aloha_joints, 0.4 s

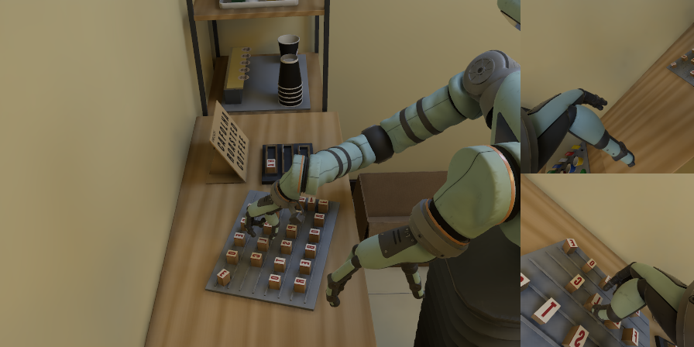R joints 48 24 -36 97 50 -114 99, 558 -111 58, 0 1 -100, 97 -25 0, 18, tips 13 18 104, 13 60 105, 5 37 62. L joints 14 111 29 122 130 -94 73, 392 325 391, 0 0 -100, -100 0 0, 81, tips 13 10 103, 18 -89 104, 3 -89 105. Torso joints 239. Base. Camera 491 738 903, 6 -78 -62, -100 -3 -6
[0.247, 1.938, 0.498, 2.128, 2.265, -1.647, 1.274, 1.00, 0.013, 0.010, 0.103, 0.018, -0.089, 0.104, 0.003, -0.089, 0.105, 0.832, 0.422, -0.634, 1.685, 0.865, -1.989, 1.720, 0.22, 0.013, 0.018, 0.104, 0.013, 0.060, 0.105, 0.005, 0.037, 0.062, 0.239, 0.000, 0.000, 0.000]

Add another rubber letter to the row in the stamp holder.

[0.247, 1.938, 0.498, 2.128, 2.265, -1.647, 1.274, 1.00, 0.013, 0.010, 0.103, 0.018, -0.089, 0.104, 0.003, -0.089, 0.105, 0.830, 0.427, -0.633, 1.684, 0.865, -1.982, 1.715, 0.22, 0.013, 0.017, 0.104, 0.013, 0.060, 0.105, 0.005, 0.037, 0.062, 0.239, 0.000, 0.000, 0.000]
